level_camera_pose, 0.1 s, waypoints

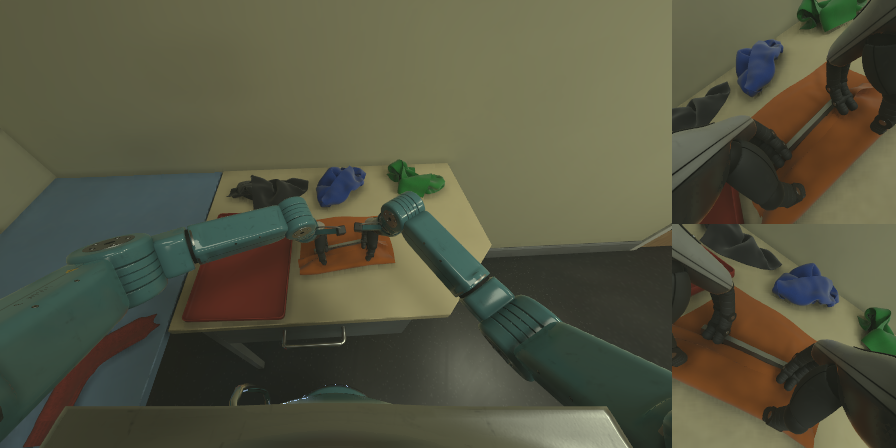R 89 595 376, -15 94 -31, -4 31 95, 35, tips 15 22 124, 21 72 125, 4 72 125. L -35 595 364, 19 94 -29, 5 -30 -95, 35, tips 15 -21 124, 21 -71 125, 4 -70 125. Base. Head 0 52. Camera 1428, 0 78 62, 100 0 0
R522649344485594469496531595035t500500500i500500500m500500500 L491649341519594471505470405035t500500500i500500500m500500500 B500500500 E500500

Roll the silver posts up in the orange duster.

R522649344485594468495531595037t500499499m500504501 L491649341519594471505469405036t500501501m500495501 E500496
